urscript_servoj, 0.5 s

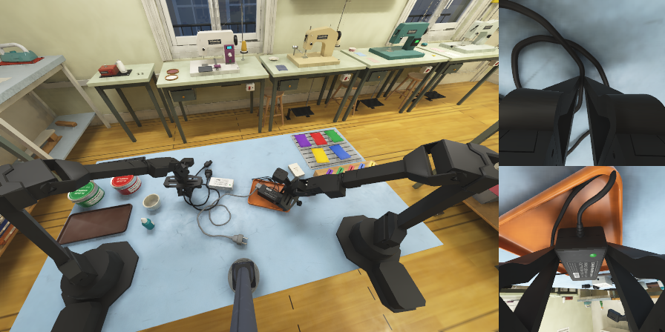R joints 56 0 138 -11 10 15, 268 -171 28, 32 41 -86, -77 63 2, 48. L joints 42 15 112 2 53 33, 336 214 16, -2 -2 -100, 14 99 -2, 5. Camera -83 -9 665, 65 -7 -76, -11 -99 0
servoj([0.9802, 0.0053, 2.4164, -0.1838, 0.1807, 0.2698]) # right
rq_move(71) # right
servoj([0.7340, 0.2704, 1.9517, 0.0336, 0.9205, 0.5700]) # left
rq_move(236) # left

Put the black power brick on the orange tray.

rq_move(87) # right
servoj([0.7161, 0.1407, 1.8963, -0.0161, 1.0446, 0.5867]) # left
rq_move(253) # left
